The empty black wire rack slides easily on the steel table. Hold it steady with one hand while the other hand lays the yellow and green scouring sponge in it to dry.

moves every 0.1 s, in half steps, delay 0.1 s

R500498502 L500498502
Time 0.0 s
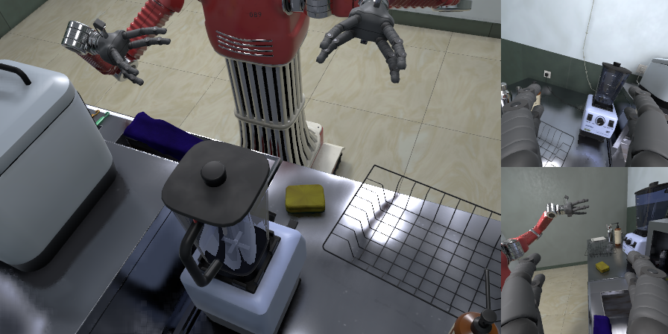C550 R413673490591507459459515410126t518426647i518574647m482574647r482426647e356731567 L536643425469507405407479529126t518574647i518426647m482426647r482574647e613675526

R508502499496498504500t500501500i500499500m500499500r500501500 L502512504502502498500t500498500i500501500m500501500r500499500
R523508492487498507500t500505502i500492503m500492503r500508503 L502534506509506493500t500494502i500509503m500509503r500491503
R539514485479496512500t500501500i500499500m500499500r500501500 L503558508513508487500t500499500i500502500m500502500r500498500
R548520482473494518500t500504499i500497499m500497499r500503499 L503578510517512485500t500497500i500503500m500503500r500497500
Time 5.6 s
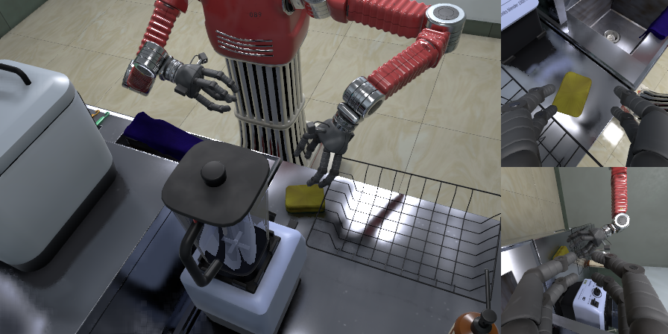C550 R462698469585533459527406479023t518480647i518519647m482519647r482481647e377732545 L509731431444582489481501598087t518552646i518448647m482448647r482552647e599685497

R502498500492498503500 L484500473500536496500
R502498502494500504500 L486498475500534494500
R502498502496500504500 L486500475500534494500
L489500481500526496500
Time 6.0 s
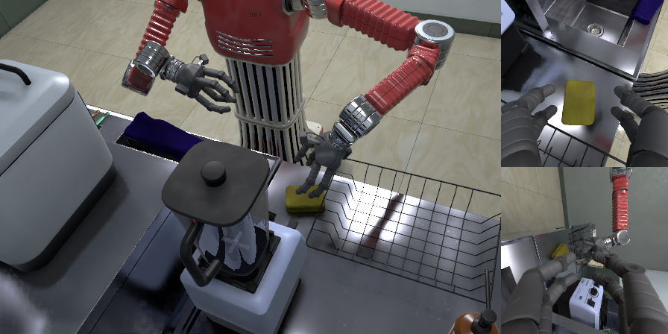C550 R462698469584534458530406484024t518480647i518520647m482520647r482480647e377732545 L506731425446584504508500600087t518552646i518448647m482448647r482552647e589688486

R502498500498498502500 L493500489500516498500
L498498496500508500500
hold
hold
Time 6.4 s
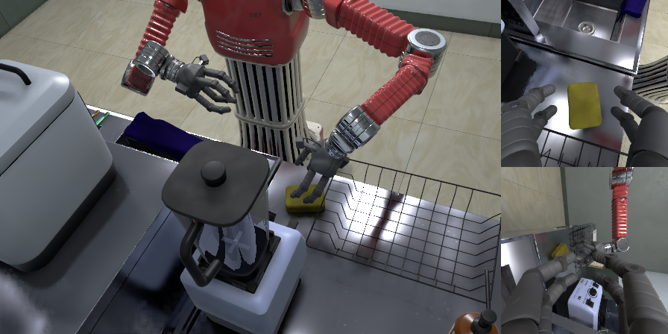C550 R462698469584534459531406485024t518480647i518520647m482520647r482480647e377731544 L505732424447584509516500599087t518552646i518448647m482448647r482552647e586689484

L500496502
hold
L500502502t500499500i500501500m500501500r500499500
L496524502500500498500
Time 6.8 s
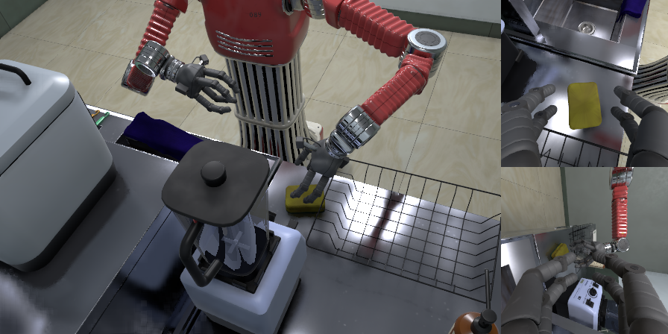C550 R462698469584534459531406485024t518480647i518520647m482520647r482480647e377731544 L505732424447584509516500599087t518551646i518448647m482448647r482552647e586689484

L492546503
L486560503500498498500
L482562505t500498500i500502500m500502500r500498500
L482550505t500495500i500505500m500505500r500495500
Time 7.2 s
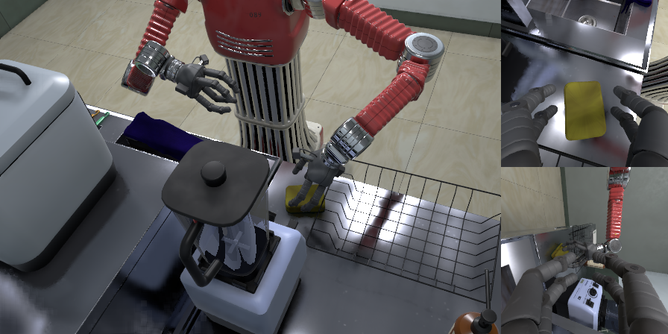C550 R462698469584534459531406485024t518480647i518520647m482520647r482480647e377731544 L502744424448585509515499599085t518550646i518449647m482449647r482551647e584693483

L484534505t500492500i500508500m500509500r500492500
L490518503t500490500i500511500m500511500r500489500
Lt500492500i500512500m500512500r500488500
Lt500494500i500505500m500505500r500495500
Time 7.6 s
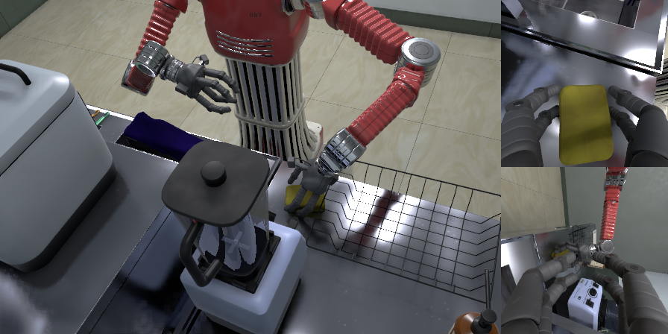C550 R462698469584534459531406485024t518480647i518520647m482520647r482480647e377731544 L499750424448585509515500599064t518540646i518460647m482458647r482542647e583695482

Lt500496500i500505500m500505500r500495500
Lm500505500r500495500
Lt500497500
hold
